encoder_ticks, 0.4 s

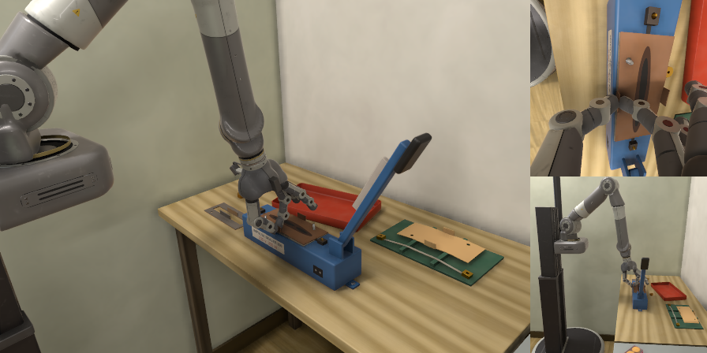R joints 22 43 5 128 5 -7 -15, 505 -117 96, 26 -2 -97, 96 -8 26, 0, tips 0 -11 175, 30 100 174, 0 9 177, -30 101 174. Torso joints 885. Base. Camera -112 -789 593, 61 69 -38, 72 -68 -8
2295,2540,2109,3509,2100,1968,1883,0,0,-11,175,30,100,174,0,9,177,-30,101,174,885,0,0,2048

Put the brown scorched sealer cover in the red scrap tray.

2402,2539,2189,3604,2125,1718,1921,0,0,-2,171,30,94,176,0,-4,171,-30,94,176,885,0,0,2048
